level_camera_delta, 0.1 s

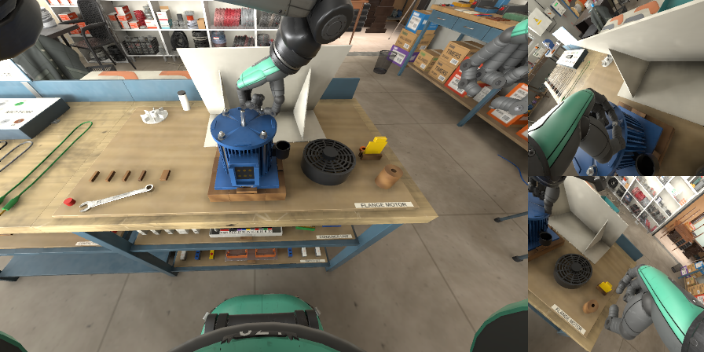R 321 136 247, 0 100 1, -21 -1 98, 11, tips 17 28 106, 18 65 107, 7 43 74, -10 40 66, -21 39 60. L -5 233 373, 0 100 -1, 86 0 -51, 2, tips 18 -34 106, 18 -58 108, 6 -43 73, -9 -40 65, -22 -39 59. Base. Head -2 43. Camera 411, 0 78 63, 100 0 0

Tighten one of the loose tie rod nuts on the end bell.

R500500499500500500499t500500500i500500500m500500500r500500500l501500500 L499499501500545499498t502487492i503513491m500500498r500501498l501500498 B500500500
